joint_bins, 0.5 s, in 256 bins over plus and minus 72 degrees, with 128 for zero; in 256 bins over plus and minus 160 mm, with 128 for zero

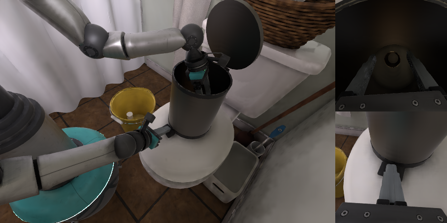R joints 6 -2 -35 61 -138 16 -47, 397 121 446, 57 60 -56, 73 -68 1, 0. L joints 27 8 -4 75 19 -78 159, 537 174 570, 40 -17 -90, -39 -92 0, 68. Torso joints 49. Camera 365 -201 966, 5 62 -78, 100 -1 6

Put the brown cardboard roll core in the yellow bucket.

128 128 128 128 128 128 128 1 128 126 129 108 127 147 122 217 128
